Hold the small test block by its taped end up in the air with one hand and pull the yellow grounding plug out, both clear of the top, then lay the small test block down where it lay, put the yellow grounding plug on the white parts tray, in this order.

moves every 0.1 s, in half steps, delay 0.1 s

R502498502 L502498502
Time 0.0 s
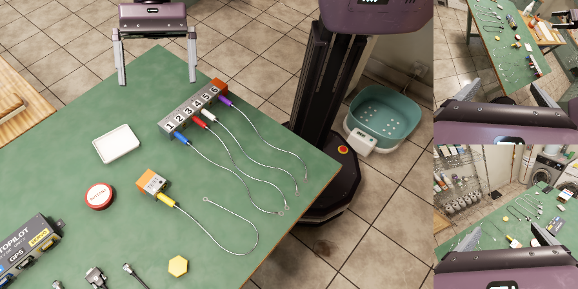C556 R471601353503562422402488487110e475580479 L595612319423563509476458587110e696581371

R500506502502498500500 L495502505496502499500
R494518501504492501464 L486506511492506498500
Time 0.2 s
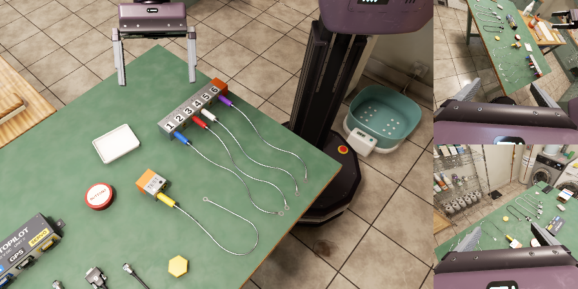C556 R471601353503562422402488487110e475580479 L595611319423564509476458587110e696581371

R485534501506488501500 L470512518486510497500
R479548502507482504500 L456516524480512496460
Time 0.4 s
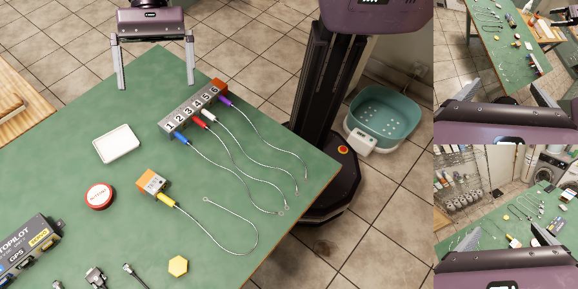C556 R470604353506564423402488483110e474580479 L592613321424564509478462590110e696581370

R473562503509478504500 L445520530476516495460
R469574502512474502500 L438522533473520495460
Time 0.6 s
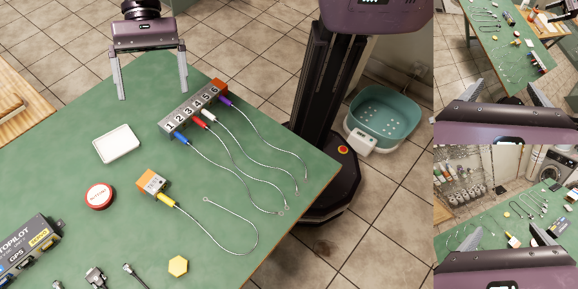C556 R467610353511566426404488475095e474579478 L587615323426566508482469594088e694582369

R467578502514472503500e476488456 L434524536471520494465
R465580503515472505500e472496446 L434522536471520494500
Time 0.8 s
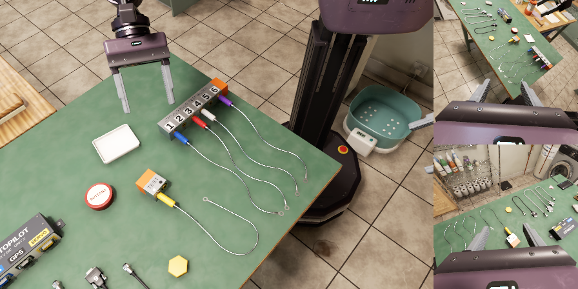C556 R463619353518570431407488464074e472577475 L579618327428569506490480598060e691582367

R465580503515470505500 L434524536471520494500
R465580501513470505500 L434524536470520496500
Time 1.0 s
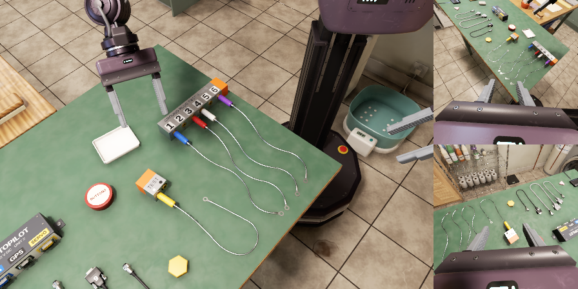C556 R459628353524574438412489453074e469576470 L571620331430571504497492600046e687581364

R465582503513472505500 L436524534470520496500
R465580503513472505500 L436522534469522494500
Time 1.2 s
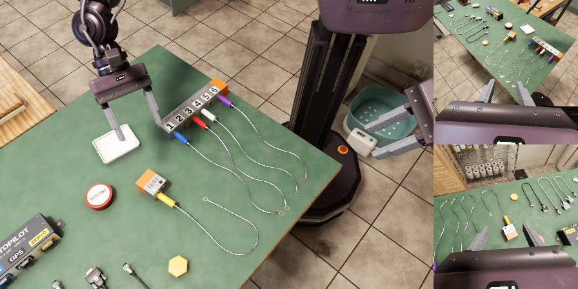C556 R454638353530578445419491443074e466576463 L563623335431573501505503600046e682581361

R465578503515472505500 L434522536469522494500
R465576503515472505500 L434522536471520494500
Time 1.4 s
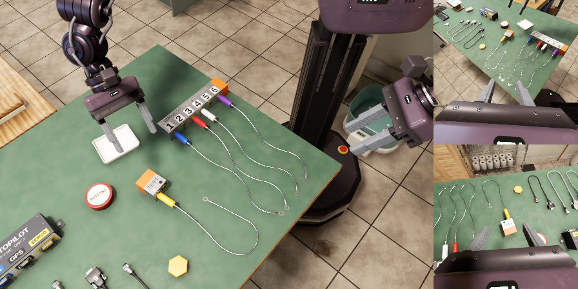C556 R450647353535581453426493433074e463576455 L556626338433575498514515598046e676580359

R469570504513474505500 L441522531474518495500
R473558505509478504500 L448518526476516495500
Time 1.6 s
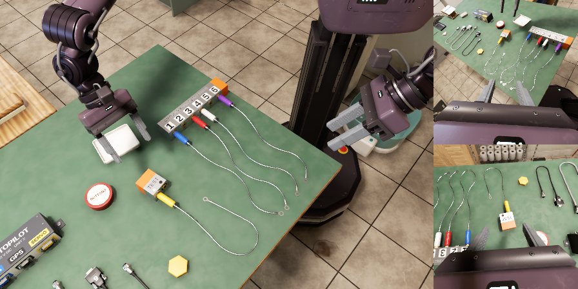C556 R446656353538584462433496425074e461579445 L548629342435576495522525594046e669579356

R485544505508484502500 L463512521482512498500
R495528503506490501500e503522454 L480506516490506500500
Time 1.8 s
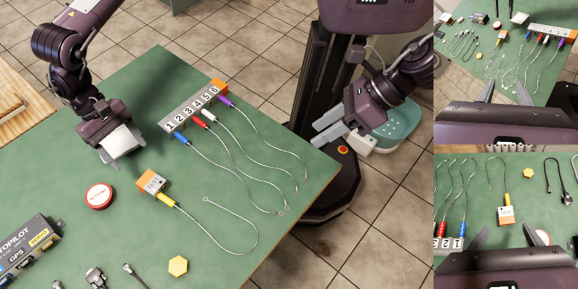C556 R443662353541585467439498420074e460584436 L542631344436576492528532590046e663579355

R497512504504494503500e502504468 L489502512494504499500
R496500501e501498476 L495500507496502499500
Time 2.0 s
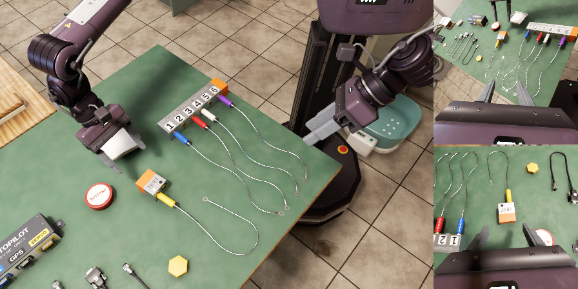C556 R442665353542586470442500419074e460587431 L540632346436576491530535589046e661579354

R498498502e501498484
Re500500488
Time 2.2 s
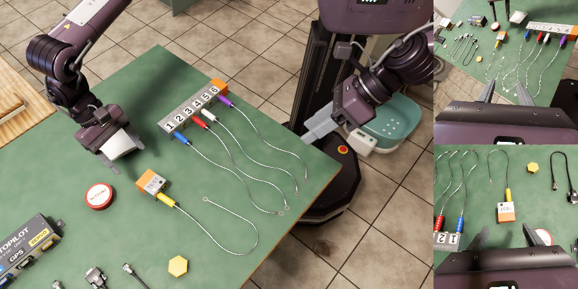C556 R442665353541586471443500418074e461586430 L540632346436576491530536588046e659578354

R502498502
hold
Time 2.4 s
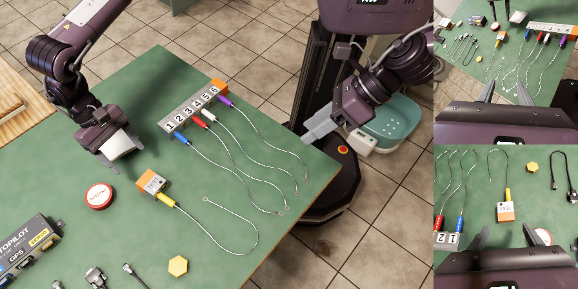C556 R441665353541586471443500418074e461586429 L539632346436576491530536588046e659578354

hold
L504498503
R507496504 L505498505
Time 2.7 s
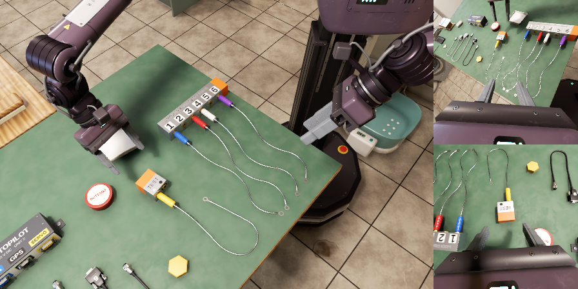C556 R441665353541586471443500418074e461586429 L539632346436576491530536588046e659578354

hold
hold
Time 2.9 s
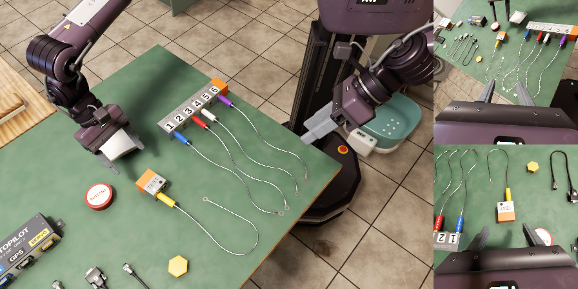C556 R441665353541586471442500418074e461586430 L540632346436576491530536588046e659578354

R504498503
hold
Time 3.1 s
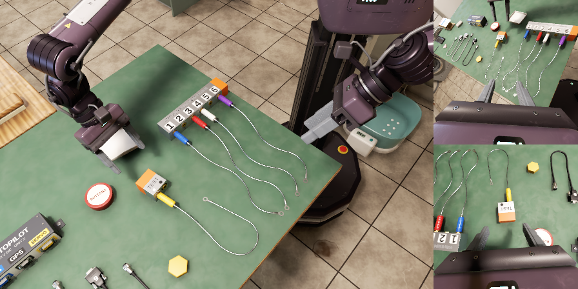C556 R442665354541586471442500418074e460586430 L540632346436576491530536588046e659578354

R504500503
R509512498 L504498503
R514530491
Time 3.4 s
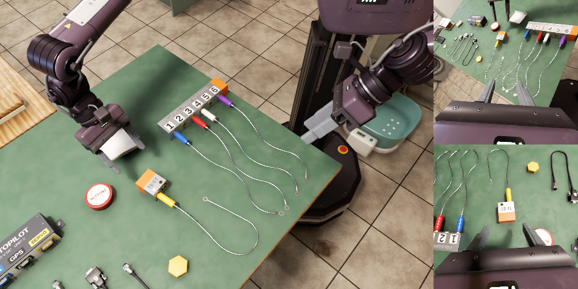C556 R442665354541586471442500418074e460586430 L540632346436576491530536588046e659578354

R520548484
R524558480 L502498500
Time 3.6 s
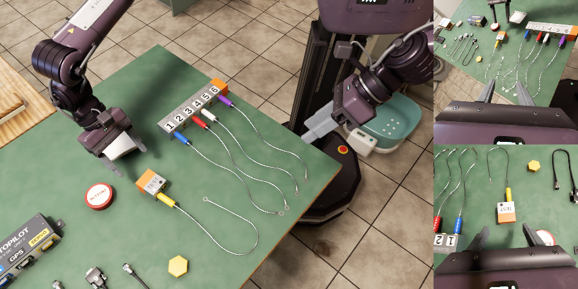C556 R443669352541586471443500418074e461586429 L540632347436576491530536588046e659578354

R526556483
R523548486500500502460
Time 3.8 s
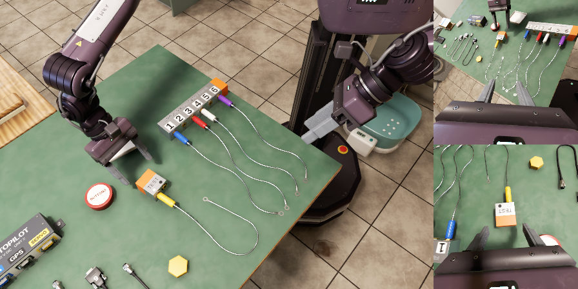C556 R446676350541586471443500418074e461588427 L540632346436576491530536588046e659578354

R520534492500500502460
R515520495500500500460
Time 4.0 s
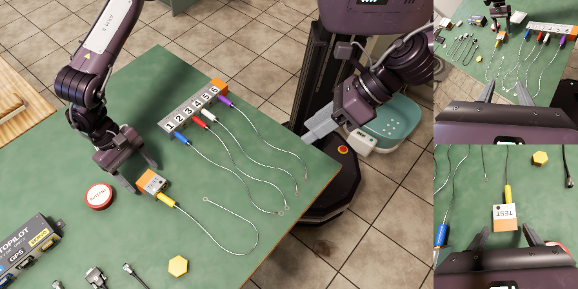C556 R448682348541587472443500418074e461589425 L540632346436576491530536588046e659578354

R509508498
hold
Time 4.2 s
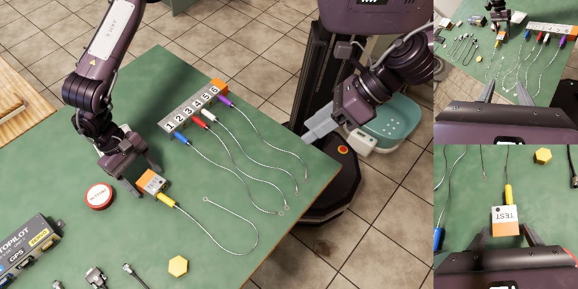C556 R449684347541587472443500418074e461590424 L540632346436576491530536588046e659578354

R502498502498500500460
R502498502498500500460
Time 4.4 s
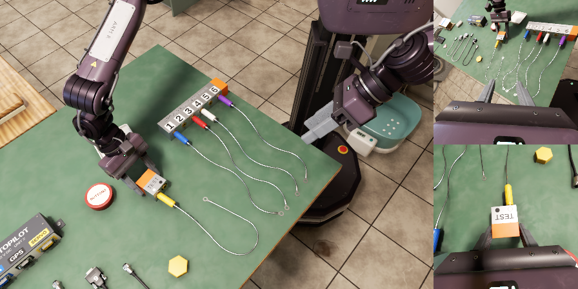C556 R450685347541587472443500418049e461590424 L540632346436576491530536588046e659578354

R502498502500500502490
R502498502500500502490
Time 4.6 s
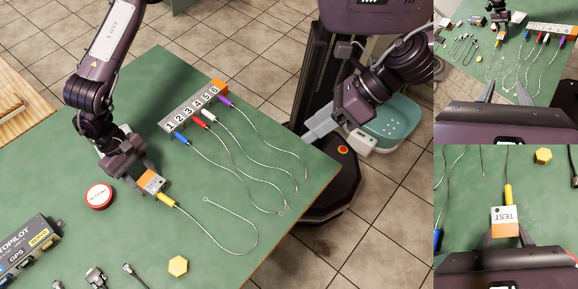C556 R450685347541586471443500418050e461590424 L540632346436576491530536588046e659578354

R502498502500500500490
hold
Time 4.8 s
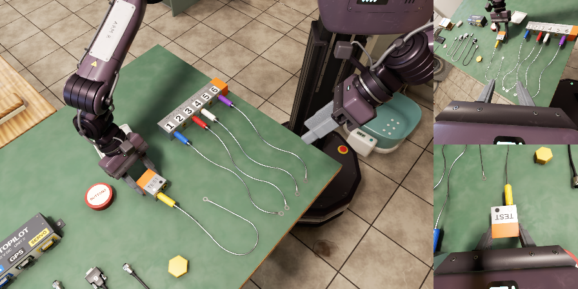C556 R450685347541587471443500418050e461590424 L540632346436576491530536588046e659578354

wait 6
R500498502
hold
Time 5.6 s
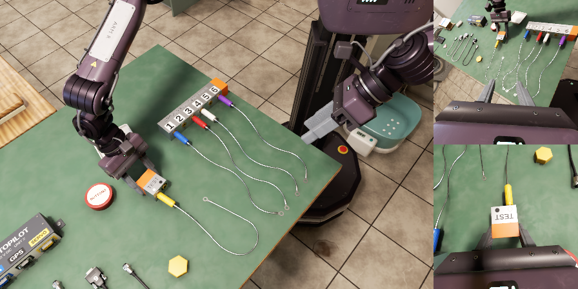C556 R450685347541587472443500418050e461590424 L540632346436576491530536588046e659578354

hold
hold
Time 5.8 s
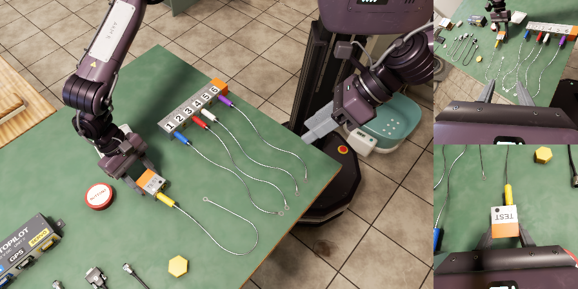C556 R449685347541587472443500418050e461590424 L540632346436576491530536588046e659578354

R502482500
R504464501
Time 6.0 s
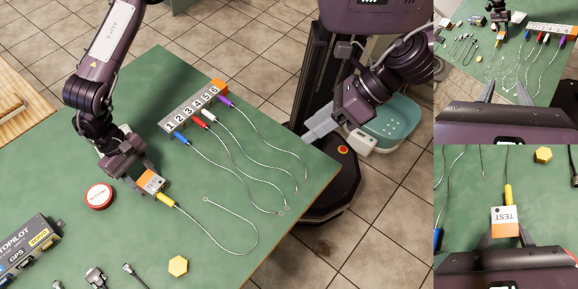C556 R449685347541587472443500418050e461590424 L540632346436576491530536588046e659578354

R510442502
R517426505498498500500
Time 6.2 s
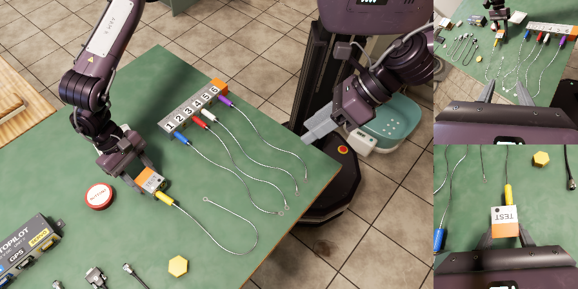C556 R449680347541587472443500418050e461589425 L540632346436576491530536588046e659578354

R539420508496496501500
R563424511496492501500
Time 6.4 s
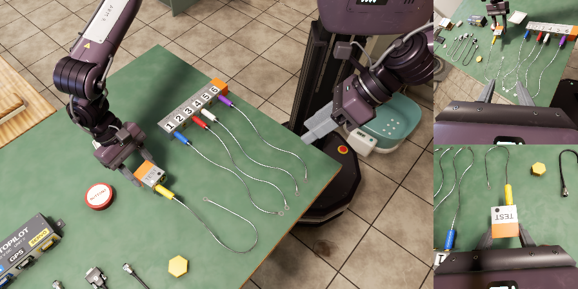C556 R451672347540587471443499418050e461587429 L540632346436576491530536588046e659578354

R581440512494490501500
R591456512494488501500
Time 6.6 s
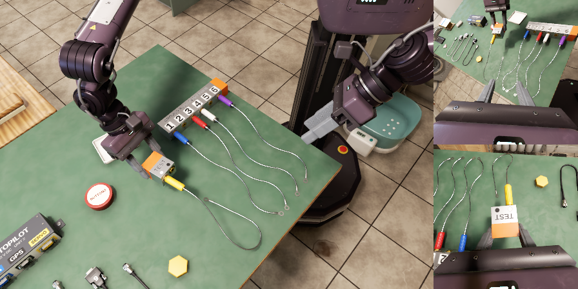C556 R459664348540587471446497416050e460585435 L540632346436576491530536588046e659578354

R597462513494486501500
R599464514494486501500e501502527
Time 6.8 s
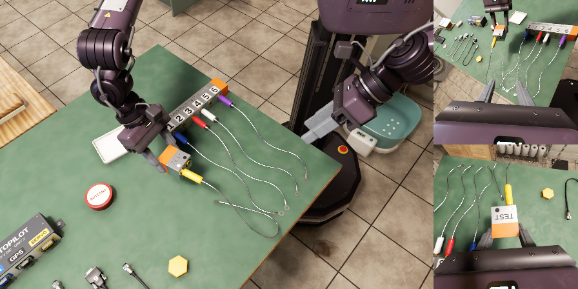C556 R467661349541587471449495414050e460584440 L540632346436576491530536588046e659578354

R597464513494488501500e504504523 Le494492499
R597464515494488501500e505502515
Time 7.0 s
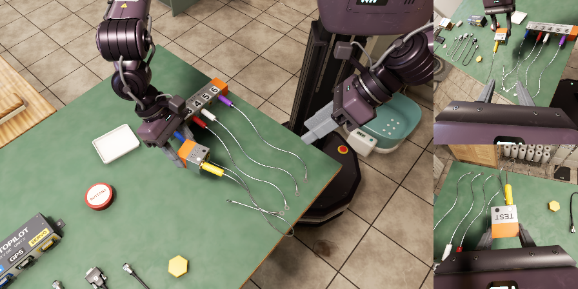C556 R478658350541587472454493412050e461584444 L540632346436576491530536588046e659578354

R597464515491488502500
R595466515493488503500
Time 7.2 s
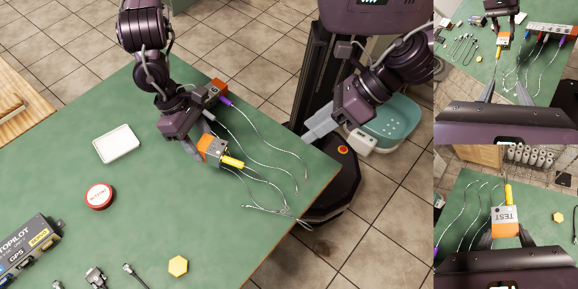C556 R491653352542586471459490409050e461584446 L540632346436576491530536588046e659577354

R583468512494488501500
R567474509496490499500
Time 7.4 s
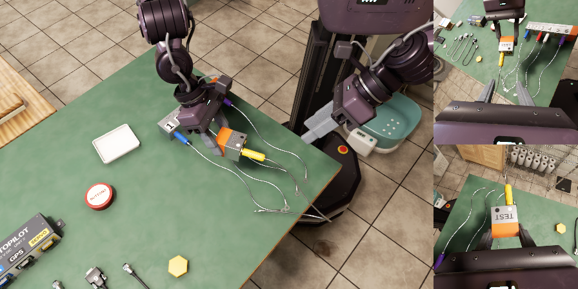C556 R501650353542586471463487408050e461584448 L540632346436576491530536588046e659577354

R549480508496494499500
R533484507498496500500
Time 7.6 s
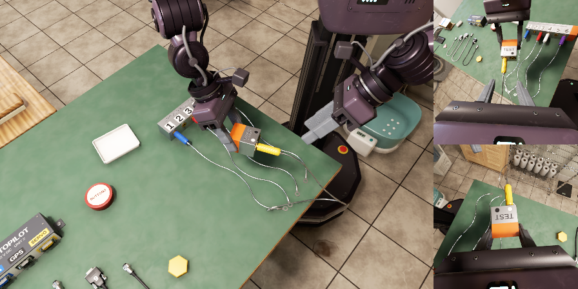C556 R508648354542586471466486407050e461584447 L540632346436576491530536588046e659577354

R517490505
hold
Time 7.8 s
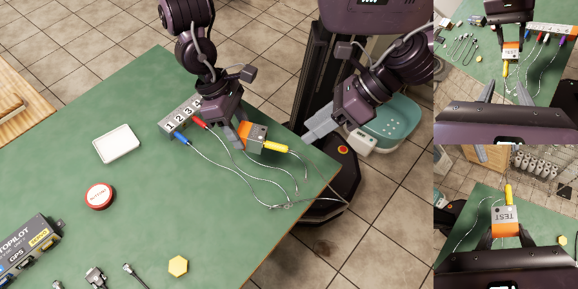C556 R510647354542586471467485407050e461584447 L540632346436576491530536588046e659577354

hold
hold
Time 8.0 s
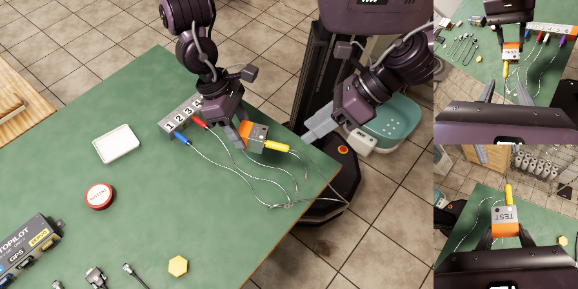C556 R511646354543586471467485407050e461584446 L540632346436576491530536588046e659577354

R504496503498500500500
hold
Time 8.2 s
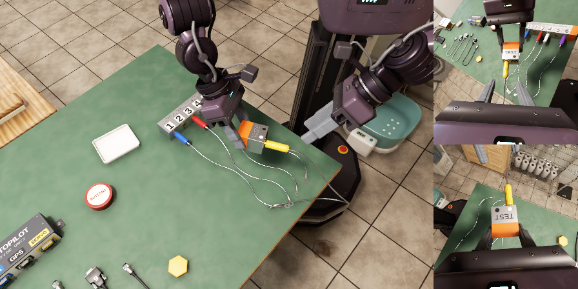C556 R511646354543586471467485407050e461584446 L540632346436576491530536588046e659577354

L500502502
L491510502
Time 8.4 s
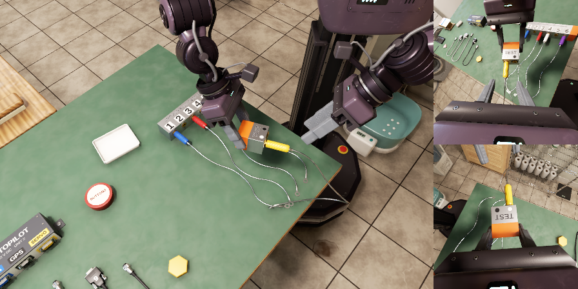C556 R511646354543586471467485407050e461584447 L540632346436576491530536588046e659577354

L482522500498502500500
L472532498
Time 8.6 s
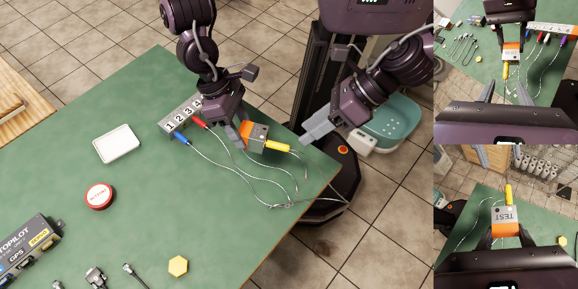C556 R511646355543586471467485407050e461584447 L538634346436576491530536588046e658578354

L468536498
L474532499
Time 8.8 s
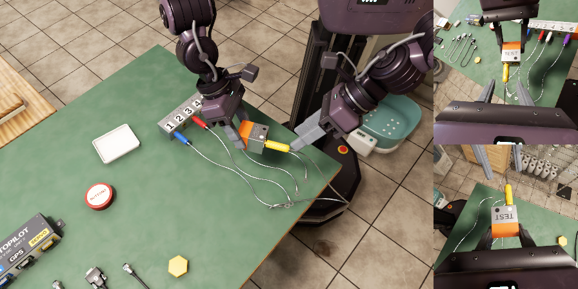C556 R511646354543586471467485407050e461584447 L534638346436576491531537588046e654579353

L482524498500500500460
L486518499500500500460
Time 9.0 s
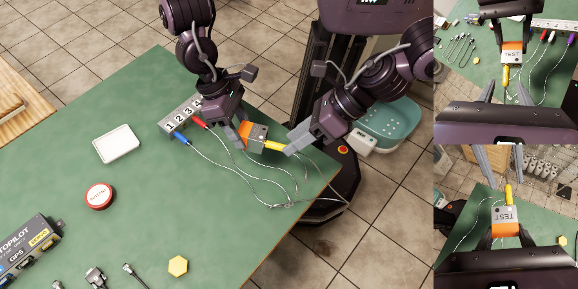C556 R511647354543586471467485407050e461584447 L531641345436577491531536588046e651581353

L491512502500500502460
hold
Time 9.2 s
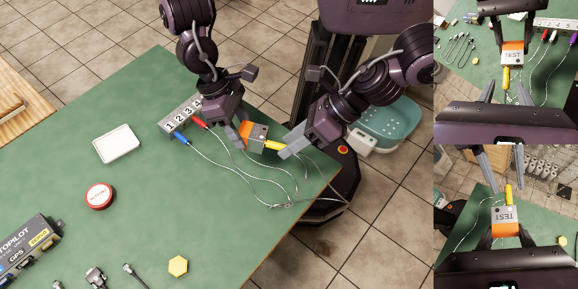C556 R511646354543586471467485407050e461584447 L529643345436577491531536588043e649582353

L502498500500500500464
L502498500
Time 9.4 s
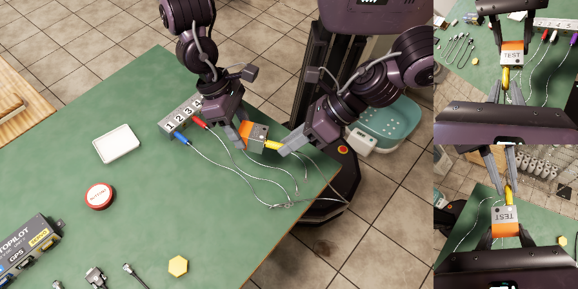C556 R511646354543586471467485407050e461584447 L529644345436576491531537588022e649583353

hold
hold
hold
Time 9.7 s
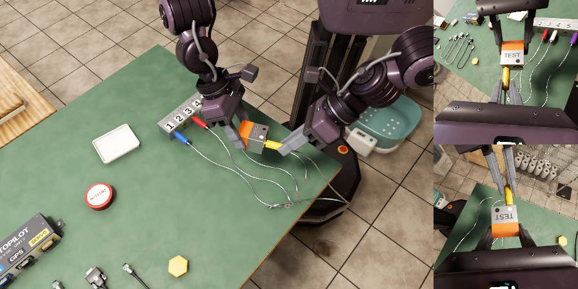C556 R511646354543586471467485407050e461584447 L529644345436576491531536588014e648583353

hold
R502498500483498505500 L512498500515498495500
R500498498467498510500 L521498498531498490500
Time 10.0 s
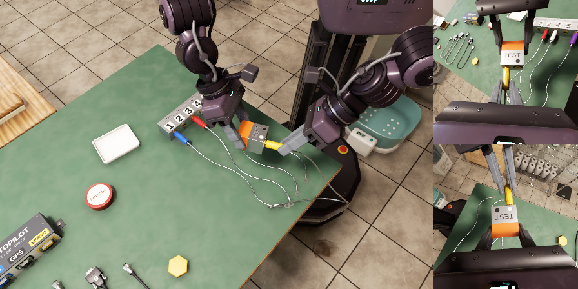C556 R511647354543586471467485407050e461584447 L529644345436576491531536588014e648583353

R496498499465500511500e513506560 L523498498535500487500
R492498498463502511500 L525500497535500487500
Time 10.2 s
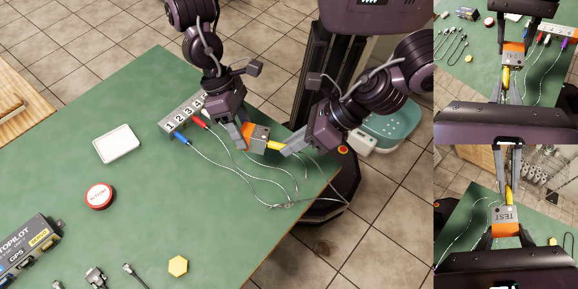C556 R512647354539582458469469410050e462584453 L531644345440580503533521592014e647583353

R488498498463502513500 L524500494536498485500
R486496499469502512500 L524500494531498486500
